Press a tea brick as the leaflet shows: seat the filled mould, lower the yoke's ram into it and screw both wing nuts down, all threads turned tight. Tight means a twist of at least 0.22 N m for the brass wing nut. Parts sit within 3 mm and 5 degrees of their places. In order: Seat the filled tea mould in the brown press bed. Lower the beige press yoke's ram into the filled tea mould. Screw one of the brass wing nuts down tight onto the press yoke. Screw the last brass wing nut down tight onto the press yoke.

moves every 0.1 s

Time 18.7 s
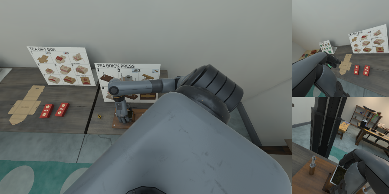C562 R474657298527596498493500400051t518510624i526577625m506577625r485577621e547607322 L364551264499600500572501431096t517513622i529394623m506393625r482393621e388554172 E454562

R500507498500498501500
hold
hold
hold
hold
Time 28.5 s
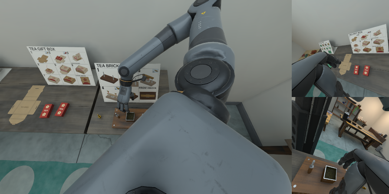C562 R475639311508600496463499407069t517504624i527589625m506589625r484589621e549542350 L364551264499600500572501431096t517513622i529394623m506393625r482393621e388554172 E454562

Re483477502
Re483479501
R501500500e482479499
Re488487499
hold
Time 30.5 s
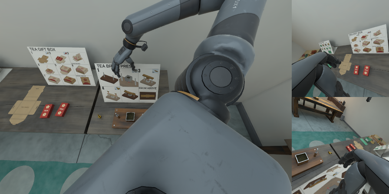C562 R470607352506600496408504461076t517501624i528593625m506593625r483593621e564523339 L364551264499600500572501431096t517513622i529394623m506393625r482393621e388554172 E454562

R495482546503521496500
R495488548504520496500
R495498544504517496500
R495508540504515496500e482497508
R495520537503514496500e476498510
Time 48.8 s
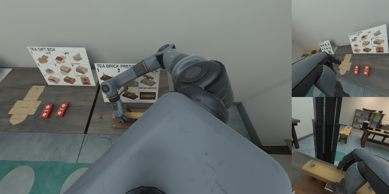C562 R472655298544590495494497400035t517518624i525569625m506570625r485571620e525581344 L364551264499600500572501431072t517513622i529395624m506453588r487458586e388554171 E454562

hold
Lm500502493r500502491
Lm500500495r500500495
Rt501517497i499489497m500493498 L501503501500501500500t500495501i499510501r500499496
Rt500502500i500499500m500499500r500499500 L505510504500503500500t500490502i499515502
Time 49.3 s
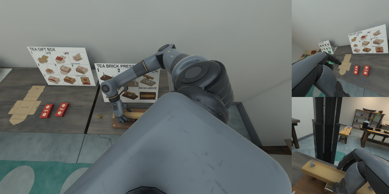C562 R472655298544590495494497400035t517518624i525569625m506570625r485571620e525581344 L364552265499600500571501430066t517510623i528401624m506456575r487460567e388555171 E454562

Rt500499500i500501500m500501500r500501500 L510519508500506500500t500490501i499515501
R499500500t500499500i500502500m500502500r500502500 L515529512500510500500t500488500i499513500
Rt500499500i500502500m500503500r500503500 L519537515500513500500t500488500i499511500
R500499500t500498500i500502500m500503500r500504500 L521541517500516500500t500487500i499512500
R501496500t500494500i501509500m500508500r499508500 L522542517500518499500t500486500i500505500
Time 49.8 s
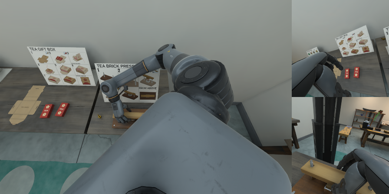C562 R472655298544590495494498400042t517515624i526572625m506573625r485574620e525580344 L374571273499600500553500415037t517492624i526421625m506456575r487460567e390563170 E454562

R501490500t500490499i501513499m500511499r499512501 L522543517501519499500i500505500
R502481502500500501500t500494499r499509501 L522544517501519500500t500495500i500506499m500500499r500500499
R507473507500500504500t500498500r500504500 L522543516500520500500t500503500i500502500m500501500
R514470514501500507500t500501500i500501500m500502500 L522543516500521500500t500499500
R523473522501500510500 L522543517501522500500t500492499i499508499m500500499r500500499
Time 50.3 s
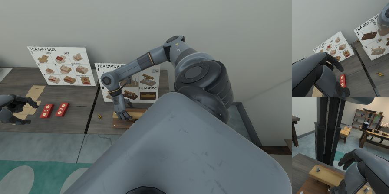C562 R476642303536593497494498400059t517508623i527584625m506584624r484584621e533573348 L386595282499600500516500401028t517486623i526425625m506457575r487460566e393574172 E454562

R530477528501500512500t500501500 L522543517501522499500t500499500i500499500m500499500r500500501
R533481531501500513500 L521543516500522499500t500499500i500498500r500500501
R533485532501500513500 L521544516500522500500m500500501
R533488532500500513500 L520544516501522500500
R532490532500500512500 L520544516501521500500
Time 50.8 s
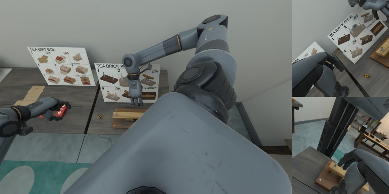C562 R493633320511599498495499400058t517509623i527584625m506584624r484584621e561554345 L397620291500600500474500403026t517483623i526424625m506456575r487460567e395584179 E454562

R530493530501500510500 L520544515500521500500
R525495525501500508500 L519544515500521500500
R518497518501500505500 L518545515501520500500
R510499511500500502500 L518545514501519500500
L517546513500518500500
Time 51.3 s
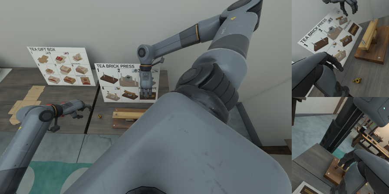C562 R503631331500600500495500400058t517509623i527584625m506584624r484584621e573542339 L408645299500600500439500420026t517483623i526424625m506456575r487460567e397592192 E454562

R501500501 L515546512500516500500
L513544510501514500500
L509537507501511500500
L505527503500506500500
L501516500500502501500
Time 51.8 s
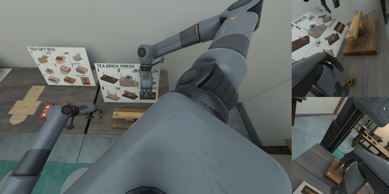C562 R503631330501600500495500400058t517509623i527584625m506584624r484584621e573541338 L413665303500600499425500434026t517483623i526424625m506456575r487460567e402598203 E454562

L500507499
hold
L500499500
hold
hold
L500505499t500497500i500502500
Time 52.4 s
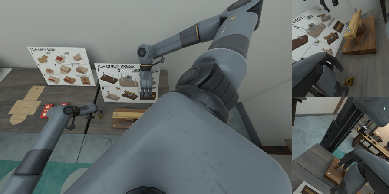C562 R503631330501600500495500400058t517509623i527584625m506584624r484584621e573542338 L413666303500600500425500434026t517483623i526424625m506456575r487460567e402599204 E454562

L500511499500501499500t500495500i500507500
L501516499t500495500i500504500
L500517500t500496500i500504500
L501516500t500496500i500504500
L501512500
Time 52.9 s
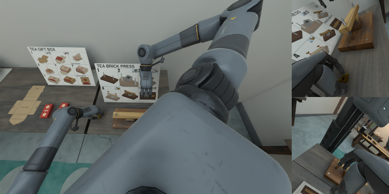C562 R503631330501600500495500400058t517509623i527584625m506584624r484584621e573542338 L413675303501600500424500435016t517476623i525431625m506456575r487460567e404601206 E454562

L500506499t500497500i500503500
L500502499t500497499i500503499m500500499r500500499
Lt500493498i499507498m500500497r500500497
Lt500490498i499509498
Lt500494499i499504499m500500497r500500497
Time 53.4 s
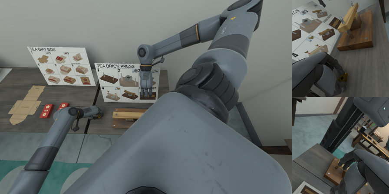C562 R503631331501600500495500400058t517509623i527584625m506584624r484584621e573542339 L413676303500600500424500435006t517470622i525439623m506456572r487460564e405601206 E454562

L500500500t501495499i500504499m500500497r500500497
L500499501t501495499i500504499m500500497r500500497
Lt501494499i500505499m500500497r500500497
Li500505499m500500497r500500497
Lt500494499i499506498m500500497
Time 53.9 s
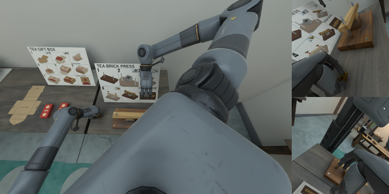C562 R503631330501600500495500400058t517509623i527584625m506584624r484584621e573542338 L413675303500600500424500435005t517469622i525439624m506456568r487459560e405601206 E454562

L501499499m500500497r500499497
Lt501493499i500507498m500500497
L500499500m500500497
L499496500m500499498r500499499
L500492500i499508498
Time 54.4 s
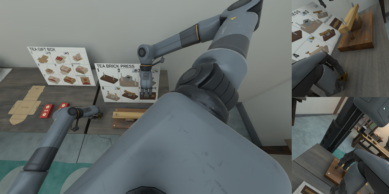C562 R503631330501600500495500400058t517509623i527584625m506584624r484584621e573542338 L413674303500600500424500435005t516468623i525440624m506455564r487458557e405601206 E454562

L501486500
L503479499
L510471499t502491498
L518465498
L525463497
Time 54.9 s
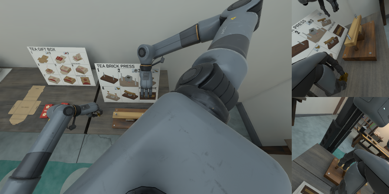C562 R503631330501600500495500400058t517509623i527584625m506584624r484584621e573542338 L419659302500600500424500435004t516468623i525440624m506455564r486458557e402599202 E454562

L530464497
L534466497500500500500
L536468497
L538471496
L540475496
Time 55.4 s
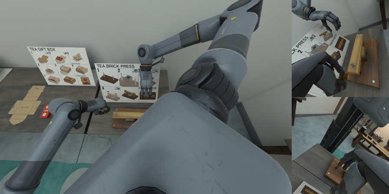C562 R503631330501600500495500400058t517509623i527584625m506584624r484584621e573542338 L439642301500600500424500435004t516468623i525440624m506455564r486458557e401598199 E454562

L539485496
L534495497
L521505498
L507511499
L501509500
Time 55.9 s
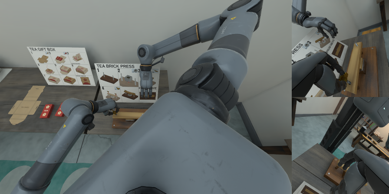C562 R503631330501600500495500400058t517509623i527584625m506584624r484584621e573542338 L451642299500600500424500435004t516468623i525440624m506455564r486458557e404601201 E454562

hold
hold
hold
L500501500500499500500
L499503501
L499504501
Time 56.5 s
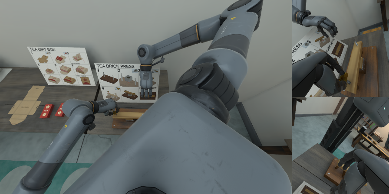C562 R503631330501600500495500400058t517509623i527584625m506584624r484584621e573542338 L451643300500600500425500434004t516468623i525440624m506455564r486458557e405602201 E454562

L500504500
L501505500
L500505500
L500505500i499509497
L500505500
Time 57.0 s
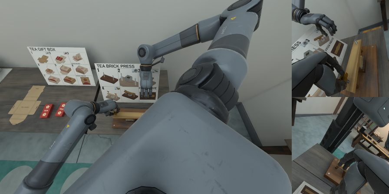C562 R503631330501600500495500400058t517509623i527584625m506584624r484584621e573542338 L451646300500600500425500434004t516468623i525440624m506455564r486458557e405602201 E454562

L500505499
L500505499
L500506500
L500505500
L500504500
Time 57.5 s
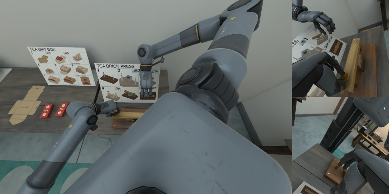C562 R503631330501600500495500400058t517509623i527584625m506584624r484584621e573542338 L451649300500600500425500434004t516468623i525440624m506455564r486458557e406603200 E454562

L500505500
L500504500
hold
L500500500
hold
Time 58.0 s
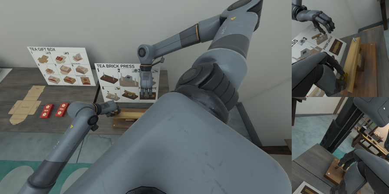C562 R503631331501600500495500400058t517509623i527584625m506584624r484584621e573542339 L451650300500600500425500434004t516468623i525440624m506455564r486458557e406603200 E454562

hold
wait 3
L499500500t502495499i500505499
L499499499t500499500i500501500
L499498497t500501500i500499500
L499497493t500502500i500499500
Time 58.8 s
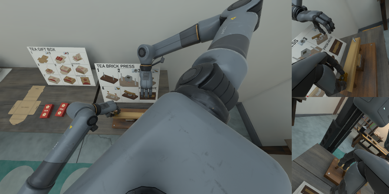C562 R503631330501600500495500400058t517509623i527584625m506584624r484584621e573542338 L451649299500600500425500434006t516469623i525437625m506455564r486458557e406603199 E454562

L499497488t500503500i500499499
L497497485t500503500i500499499
L489498483t500508500i501494499m500501503r500501503
L481500483t500511500i501490499m500500506r500501505
L475501492t500510500i501490499m500500506r500501505
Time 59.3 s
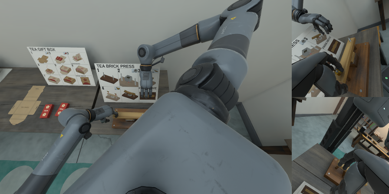C562 R503631330501600500495500400058t517509623i527584625m506584624r484584621e573542338 L445648291500600500425500434022t516479623i526424625m506456568r487459560e404600191 E454562

L475501504m500500506r500501506
L482500517i500498500m500500505r500501505
L493500525i500501500m500501504
L506500524i500502501m500501503r500500502
L518501518
